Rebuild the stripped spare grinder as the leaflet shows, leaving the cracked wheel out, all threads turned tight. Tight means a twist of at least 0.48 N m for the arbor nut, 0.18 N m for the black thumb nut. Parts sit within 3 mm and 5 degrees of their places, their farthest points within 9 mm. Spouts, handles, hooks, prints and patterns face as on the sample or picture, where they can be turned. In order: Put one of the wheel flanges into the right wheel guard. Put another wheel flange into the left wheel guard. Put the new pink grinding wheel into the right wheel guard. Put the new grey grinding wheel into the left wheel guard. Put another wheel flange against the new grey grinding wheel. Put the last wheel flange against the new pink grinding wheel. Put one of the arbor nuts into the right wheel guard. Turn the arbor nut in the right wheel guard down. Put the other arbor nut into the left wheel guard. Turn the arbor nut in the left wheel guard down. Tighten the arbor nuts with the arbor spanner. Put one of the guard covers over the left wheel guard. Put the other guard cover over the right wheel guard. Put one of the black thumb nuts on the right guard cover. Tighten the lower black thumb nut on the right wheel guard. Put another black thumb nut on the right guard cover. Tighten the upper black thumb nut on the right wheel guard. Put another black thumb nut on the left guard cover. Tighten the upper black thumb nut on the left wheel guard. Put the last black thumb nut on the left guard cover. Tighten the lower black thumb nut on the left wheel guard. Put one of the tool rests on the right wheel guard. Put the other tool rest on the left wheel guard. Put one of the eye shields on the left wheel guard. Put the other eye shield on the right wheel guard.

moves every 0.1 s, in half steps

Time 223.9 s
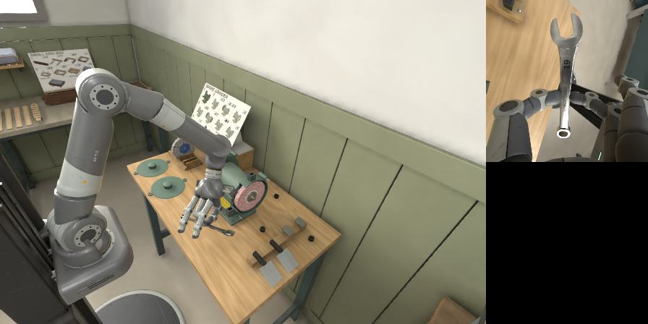C536 R476681397487586450448451430012t500479659i530594676m500514661r470594676e415560398

R553540439525524488500
R553550442526524487500
R552556444528524488500
R555562443528522488500
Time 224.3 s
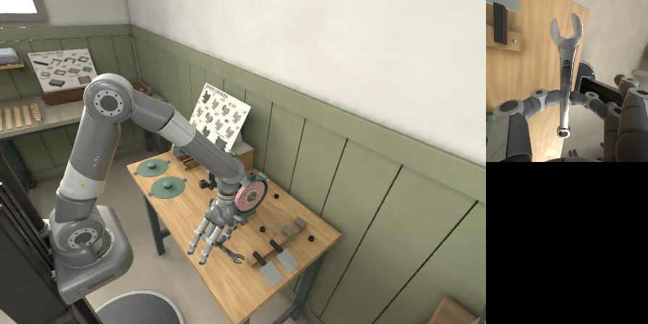C536 R488693385487595471432470433012t500479659i530594676m500514661r470594676e423561393

R556568442525520488500
R555570443525518488500
R551568448524514490500e564526457
R532558461519510491500
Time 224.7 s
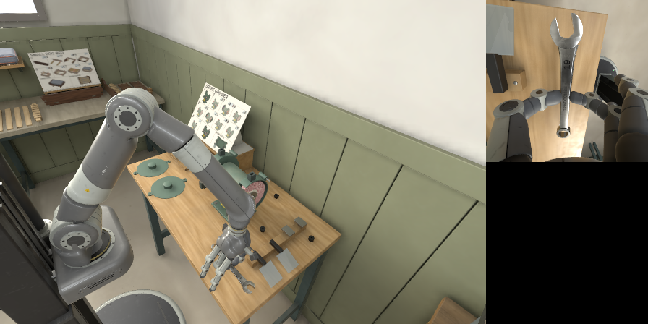C536 R500709373491599489422486439012t500479659i530594676m500514661r470594676e437567387

R513546478512506494500
R502524494508502496500
R500506500
hold
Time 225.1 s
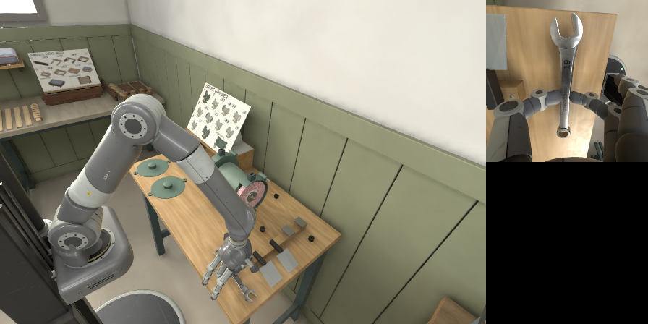C536 R501713371493600494420491440012t500479659i530594676m500514661r470594676e442569383

hold
hold
hold
R500508500
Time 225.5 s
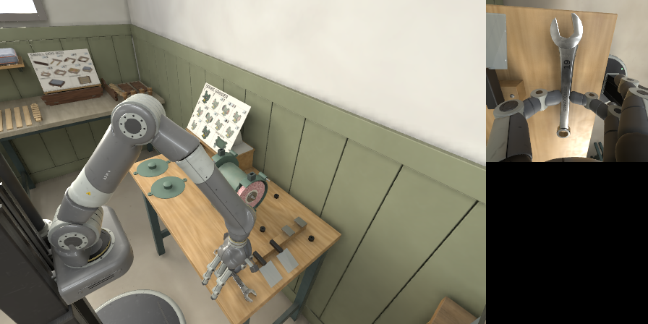C536 R501714371493600494420491440012t500479659i530594676m500514661r470594676e442569383

R500518500
R500522500
R500520500
R499516502
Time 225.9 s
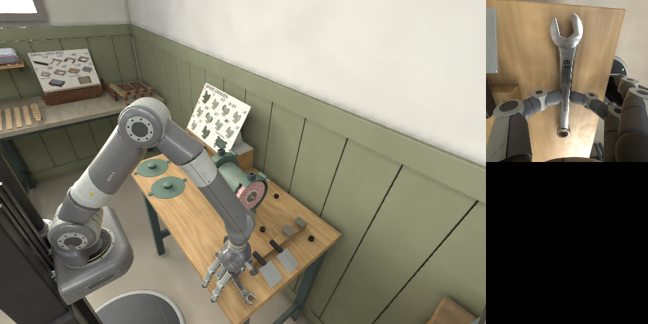C536 R501718371493600494420491440012t500479659i530594676m500514661r470594676e445571384

R500512500
hold
hold
hold
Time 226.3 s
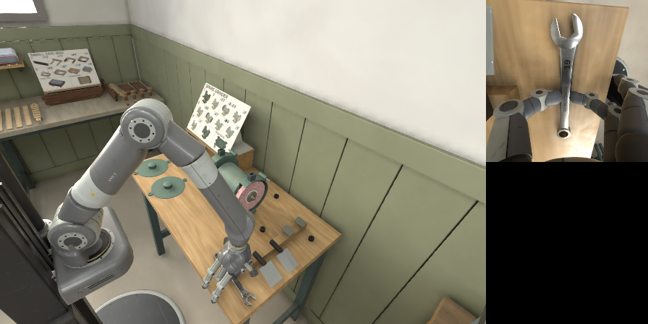C536 R501720371493600494420491440012t500479658i530594676m500514661r470594676e446572384

R499500502t500505497m500493496
Rt500499500m500499500
R500500500t500498500m500501500
Rt500497500m500503500
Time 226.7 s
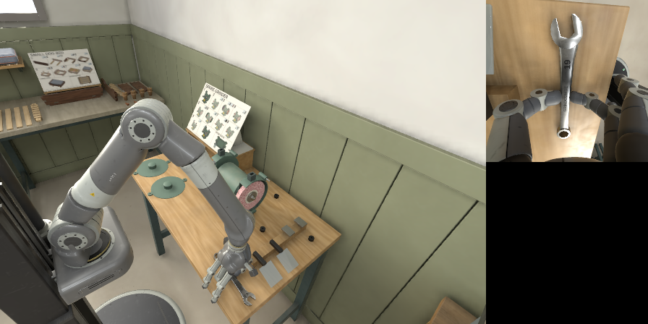C536 R501720371493600494420491440012t500479658i530594676m500514661r470594676e446572384

Rt500495500m500505500
Rt500490500i500513494m500512499r500513494
Rt500494500i500517491r500517491
Ri500517490r500521488
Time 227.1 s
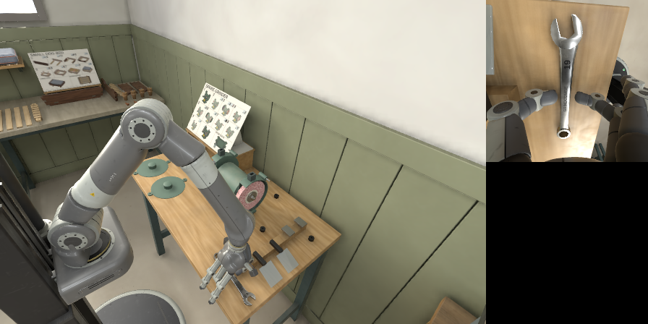C536 R501720371493600494420491440030t500471658i530607670m500525661r470606670e446572384

Ri500516489r500516489
Ri500514489r500514489
Ri500511491r500509492
Ri500507494r500506495
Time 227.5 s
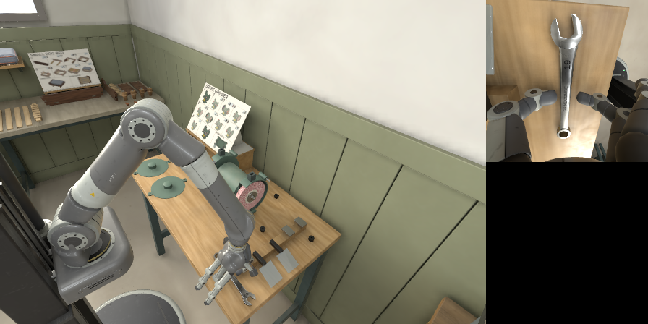C536 R501720371493600494420491440033t500471658i530622659m500527660r470622659e446572384

hold
hold
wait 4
R500490500
R500476500
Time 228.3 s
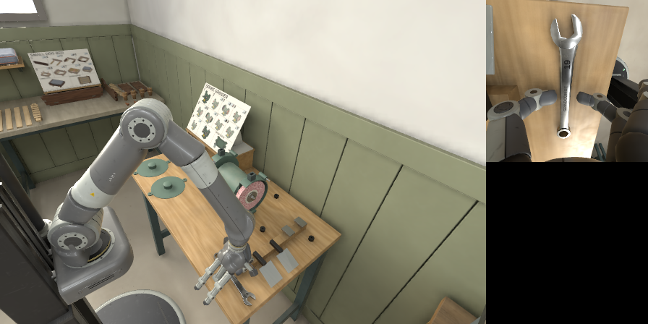C536 R501719371493600494420491440033t500471658i530624657m500527660r470624657e445572384

R494460505
R482448512
R467450526499496502500
R454468544499488502500
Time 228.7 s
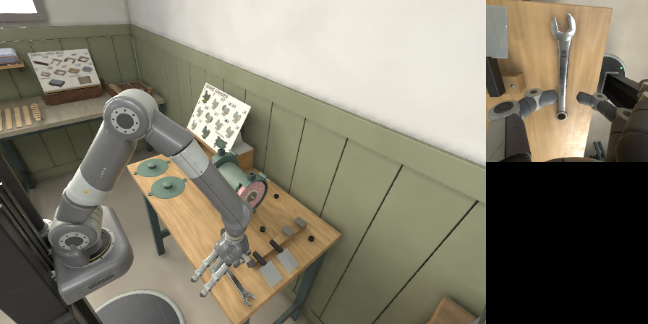C536 R497709374493600494421491439033t500471658i530624657m500527660r470624657e436566384

R458488542499488502500
R479498522
hold
R501500498
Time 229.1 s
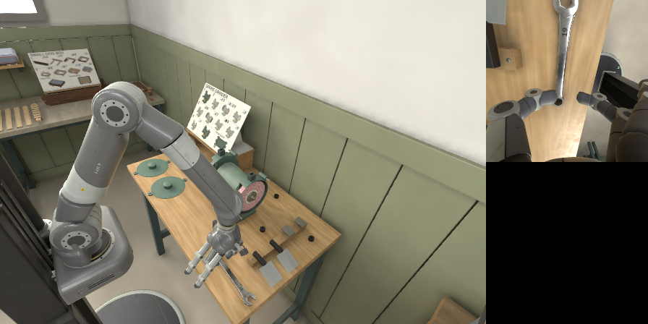C536 R491707380493600493424490435033t500471658i530624657m500527660r470624657e432563386

hold
Rt500498502i500499501m500502502r500499501
Rt500486512i500491507m500516512r500491507
Rt500463520i500479515m500539519r500479515
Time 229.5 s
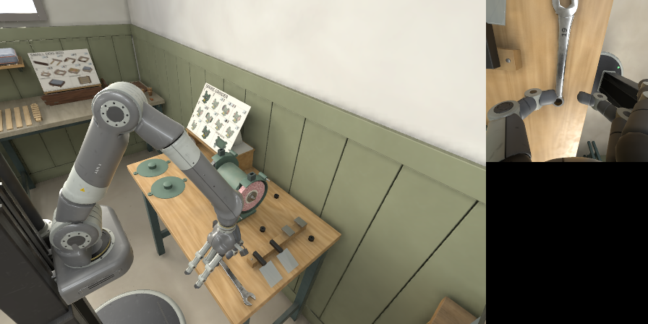C536 R491707380493600493424490435039t500468661i530623658m500530664r470623659e432563386

Rt500448517i500472518m500550516r500472518
Rt500450508i500474515m500544507r500474515
Rt500467499m500525500
Rt500483497m500513498
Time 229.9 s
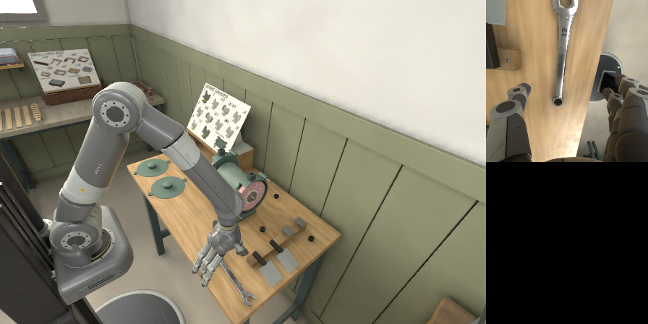C536 R491707380493600493424490435146t500413678i530594677m500583680r470594677e432563386

Rt500494498m500508498r500497501
hold
R487496515500494500500t500507499i500491500m500492499r500491500
R462492540500484500500t500511500i500488500m500488500r500488500
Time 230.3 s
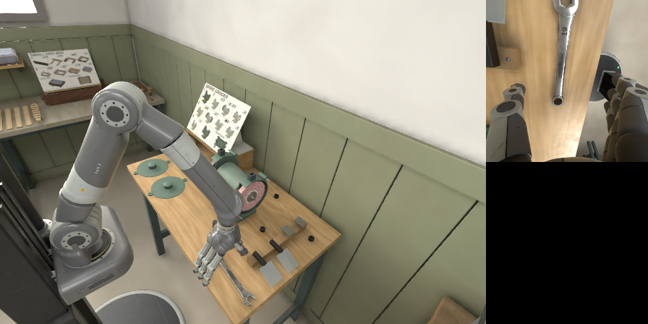C536 R490707381493600493426490434152t500409676i530589678m500588678r470589678e431563386

R440488561499476502500t500511500i500488500m500488500r500489500
R429486573499470502500t500509499i500489499m500489499r500490499
R426488577500468503500t500508500i500489500m500489500r500490500e451480500
R426488577499468504500t500507500i500489500m500489500r500489500
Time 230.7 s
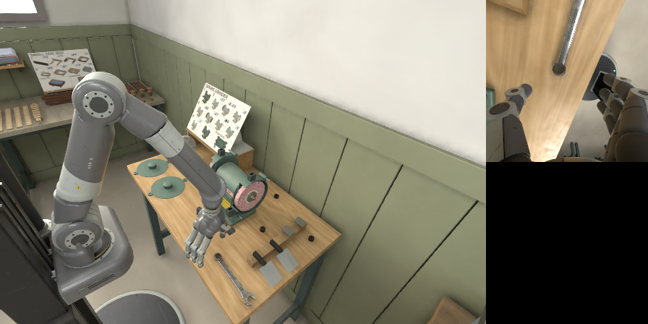C536 R476704396494599492442490420126t500422676i530573678m500571678r470573678e420558387

R427488576499468504500t500507500i500488500m500488500r500489500
R427488576500466503500t500507499i500488500m500488500r500489500
R426488577502466504500t500507499i500488500m500488500r500489500
R427490579502466504500t500508499i500488500m500488500r500489500
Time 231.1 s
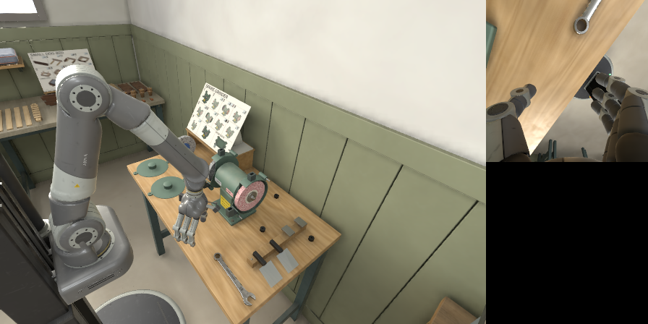C536 R459702413495599490464488407104t500430676i530559678m500558678r470561678e411556388

R432490579502466504500t500509500i500488500m500488500r500489500
R431492581502466504500t500510500i500488500m500488500r500488500
R432494582503466502500t500511500i500488500m500488500r500488500
R434494583505468503500t500511500i500490500m500495500r500488500
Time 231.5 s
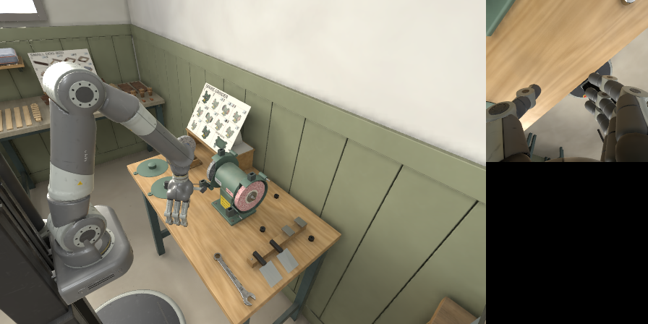C536 R444700431496599489490489401081t500440676i530545678m500544678r470547678e405555391

R436494584505470503500t500511500i500495500m500495500r500495500
R437496585503470502500t500510500i500496500m500497500r500495500
R439498587504470501500t500512500i500498500
R441498588506472502500t500501500i500499500m500499500r500499500
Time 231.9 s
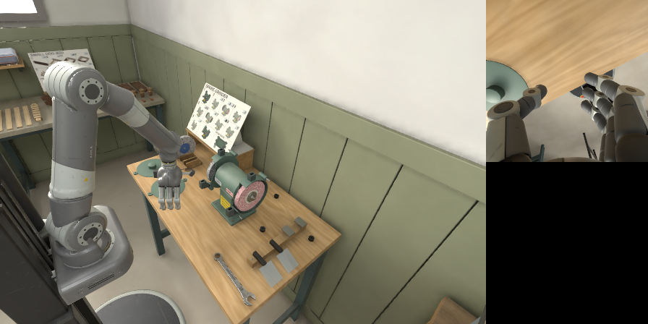C536 R430699450497600491514491401065t500451676i530539678m500540678r470540678e403556397

R441500588506474502500t500507499i500495499m500495499r500494499
R442502589506474499500t500503500i500499500m500499500r500499500
R444502590506476499500t500505500
R445502591507478500500t500503500i500501500m500500501r500499500e503520544
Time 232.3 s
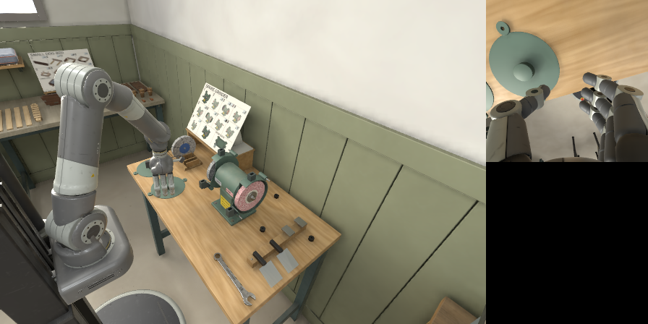C536 R417699470499600493533494406058t500456676i530537678m500537678r470538678e402560406

R448504591508480499500t500512498i500495499m500495499r500494499e502522546
R450504592507480497500t500502500i500501500m500501500r500501500
R449504594507482497500r500502500
R449506594508484496500
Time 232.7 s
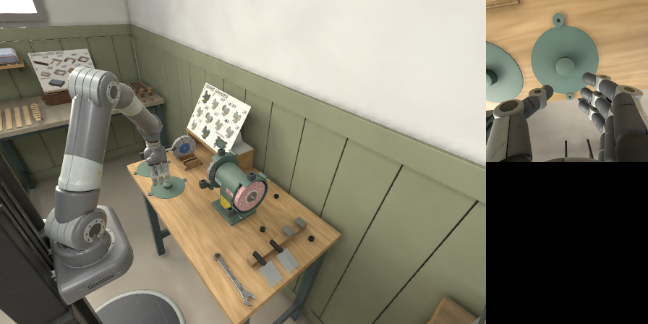C536 R405700490502600498547497412052t500461675i530537678m500537678r470537678e402566418

R450506592506486495500
R450506592506486495500
R450506592508488496500
R450506592507490497500
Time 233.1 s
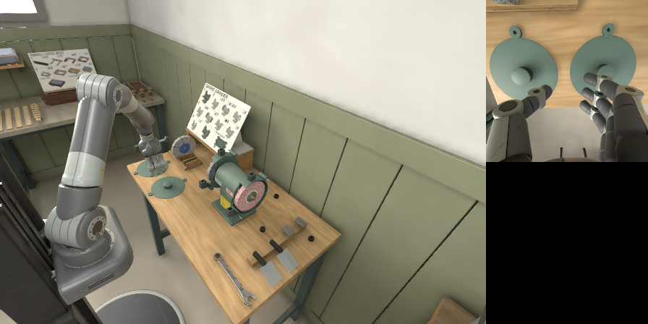C536 R394701511505600502556499417055t500460676i530538678m500538678r470538678e397574431

R453506591506490495500e479546554
R452508589506492495500
R459512572505494496500
R475518546504496498500
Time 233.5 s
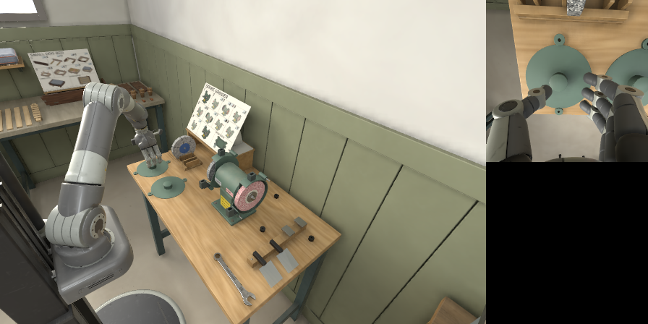C536 R384703530508600505561499421055t500460676i530538678m500538678r470538678e391585442

R489516522504498498500
R497506508
hold
hold
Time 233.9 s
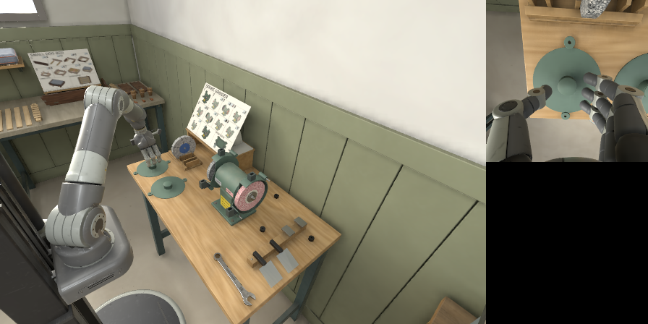C536 R382705533510599507562499421055t500460676i530538678m500538678r470538678e390587444

hold
hold
R500514497
R501528496
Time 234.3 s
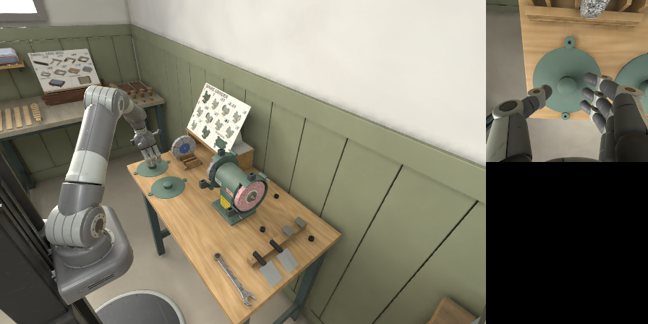C536 R382707533509599507562500421055t500460676i530538678m500538678r470538678e390587445

R501532496
R501528498
R501524498
R500520500
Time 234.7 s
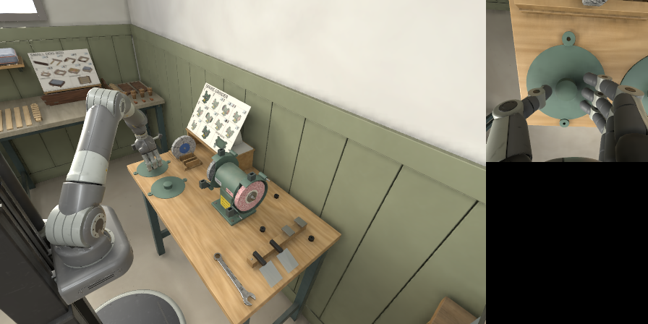C536 R382713532509599507562500421055t500460676i530538678m500538678r470538678e390590447

R500512500
hold
hold
Rt500505500i500495500m500495500r500495500
hold
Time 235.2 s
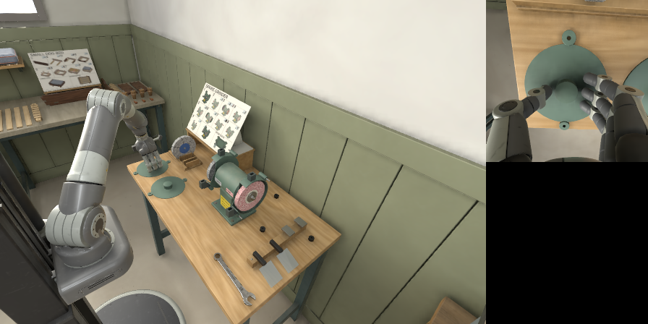C536 R382714532509599507562499421055t500460676i530537678m500538678r470538678e390591447

R500502500502500501500m500495500
Rt500505500i500495500m500495500r500496500
Rt500505500i500495500m500495500r500496500
Rt500505500m500495500r500496500
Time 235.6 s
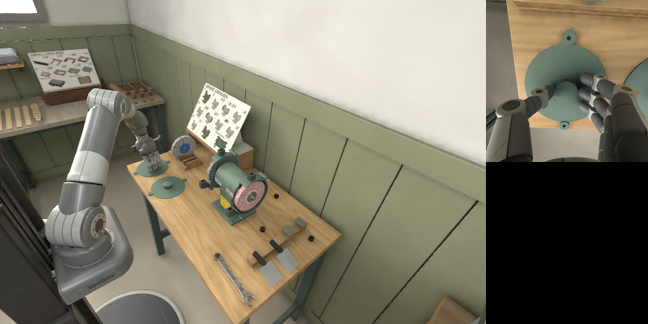C536 R382714532509599507562500421043t500465676i530531678m500531678r470534678e390590447

Rt500499500i500495500m500495500r500500501
Rt500499500i500495500m500499500
hold
Ri500495500
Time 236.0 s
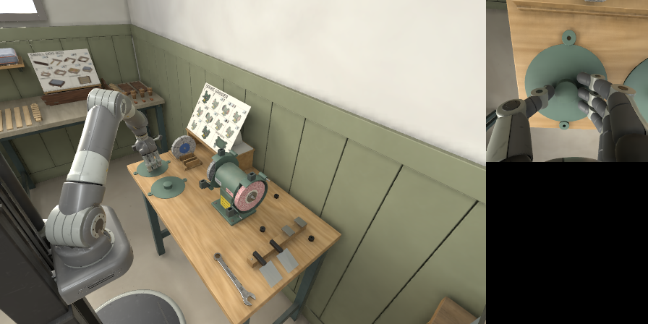C536 R382714532509599507562500421042t500464676i530526678m500530678r470534678e390590447

Ri500496500
Ri500496500
Ri500495500
hold
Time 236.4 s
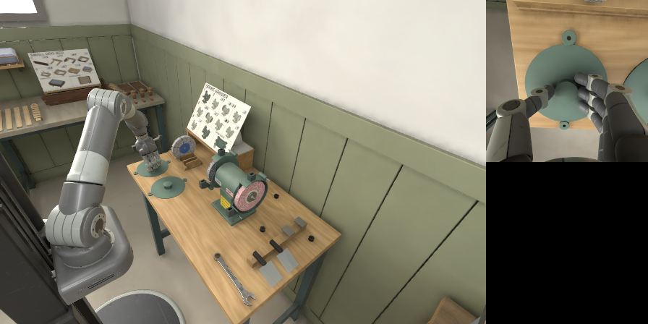C536 R382714532509599507562500421043t500464676i530521678m500530678r470534678e390590447

Ri500495500
Ri500495500
hold
Ri500495500
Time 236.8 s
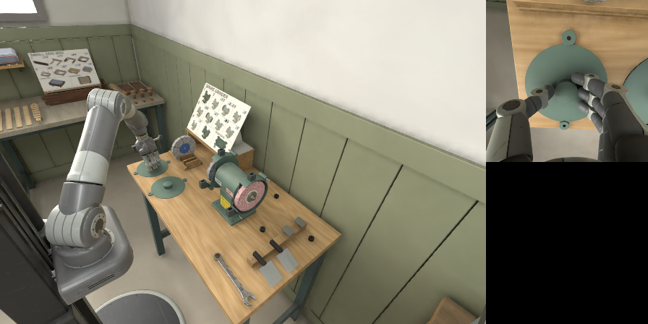C536 R382714532509599507562500421043t500464676i530516678m500530678r470534678e390590447

Ri500495500
Ri500495500
Ri500495500
Ri500495500
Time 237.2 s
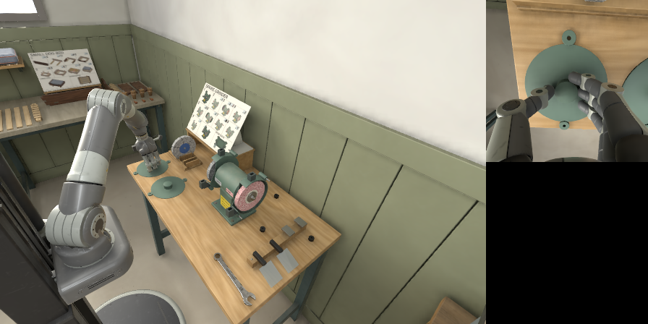C536 R382714532509599507562500421043t500464676i530510678m500530678r470534678e390590447

Rt500506498i500498499m500496499r500497499
Rt500516495i500495497m500491497r500491498
Rt500526492i500490495m500486496r500486497
Rt500527491i500490495m500485496r500486497
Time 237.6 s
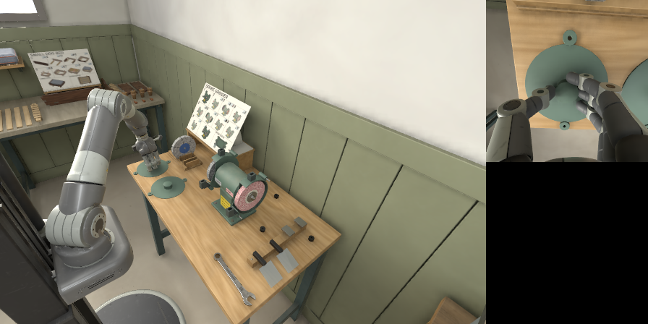C536 R382715533509599507562500421038t500469675i530506676m500531678r470528677e390591447

R501500498m500481495r500490498
Rt500523492i500494498m500476494r500494499
Ri500497500m500473493r500496499
Rt500522491i500500501m500472492
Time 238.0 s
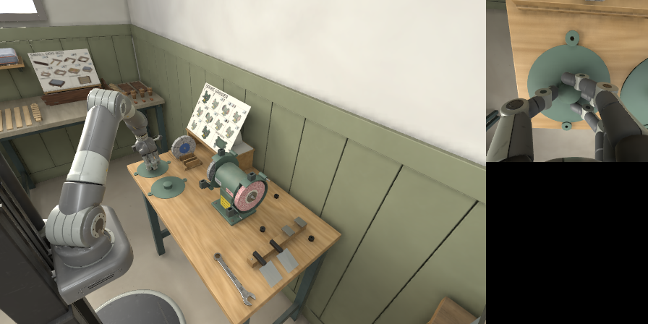C536 R382715532509599507562500421037t500473675i530499673m500534678r470518675e390591447

hold
R500492500t500523491i500501501m500471492r500499500
R500476500500498500500
R497454490496494499500
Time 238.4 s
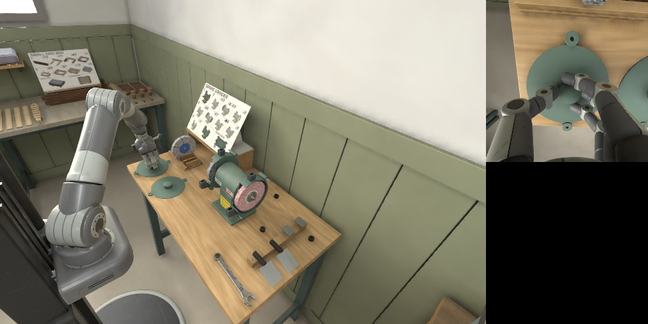C536 R382711532510599506563498422037t500475674i530499674m500536680r470516674e390590446

R488434475487486498500t500521492i500499501m500467490r500498500
R495424462481478496500
R511430456476476495500
R533444460476474496500m500465489
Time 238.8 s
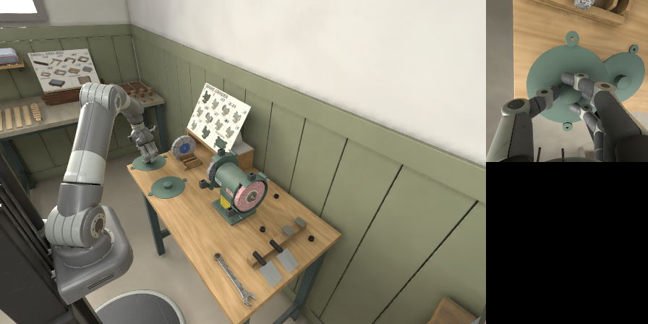C536 R383697524513599493574486434037t500475674i530498675m500536680r470515674e389584442

R546460466475472497500e520500499
R554472472473472496500
R556482476473474496500
R555486478475474497500
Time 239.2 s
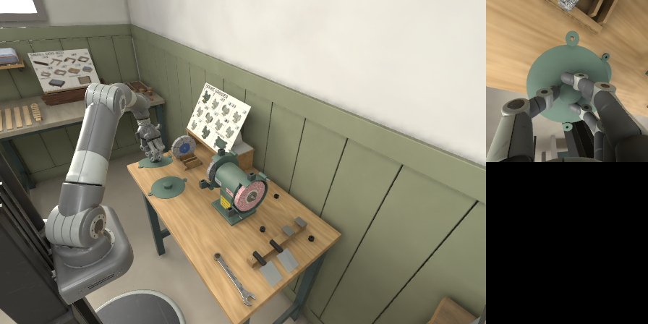C536 R395691517518596478585474455037t500475674i530498675m500536680r470515674e393584442

R554488479474472499500i500501500
R552490482474472499500
R548492485474474499500
R546490483474474499500
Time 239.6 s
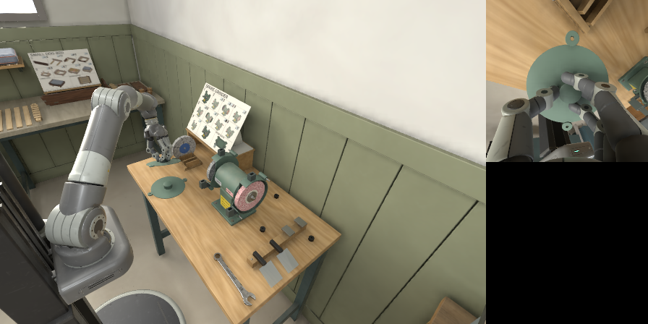C536 R406689513524590465592467480037t500475674i530499675m500536680r470515674e395589445

R546492483476474500500i500502501m500465488r500499499
R544492487474474502500
R544492487473474503500
R542492486473474503500
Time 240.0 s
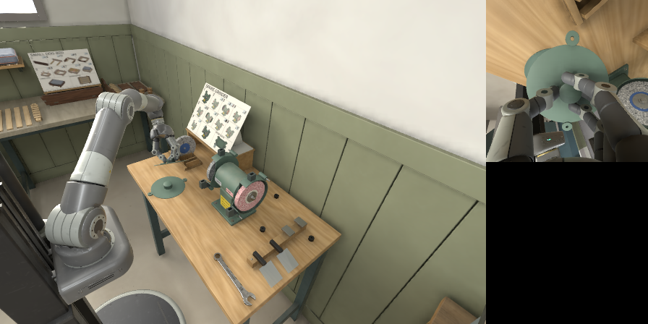C536 R416687510530583454595468505037t500475674i530499675m500536680r470514674e395594449

R540492484473474503500
R541492487473476503500
R538494488472476505500
R540492489472476505500i500503502m500464488
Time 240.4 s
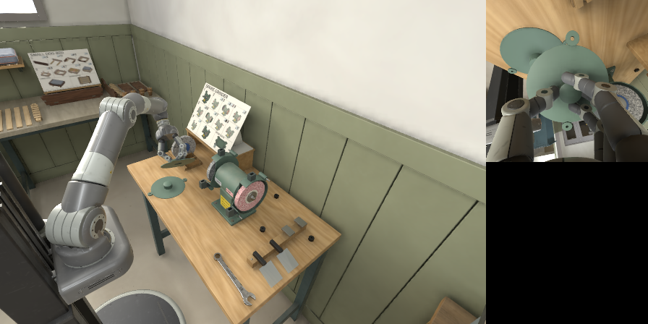C536 R425685507537574444593475529037t500475674i530499675m500536680r470514674e395599452

R538492488472478505500
R539494486471478506500
R541494487470478508500
R538492488470480508500
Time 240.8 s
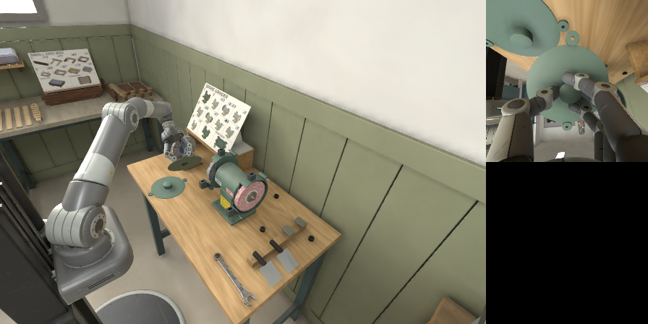C536 R434684504543563436587489548037t500475674i530500676m500536680r470514674e394605456

R538492488470482508500
R538494488469482510500
R541494487469482510500
R541494487469484510500
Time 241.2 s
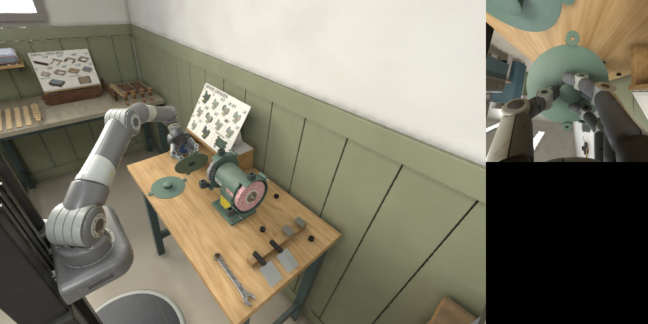C536 R443682501548551428580508559037t500475674i530500676m500536680r470514674e394612459

R541494487469484510500
R540494489468486511500
R541492487469488513500
R542494486468488514500t500520493i500503502m500464487
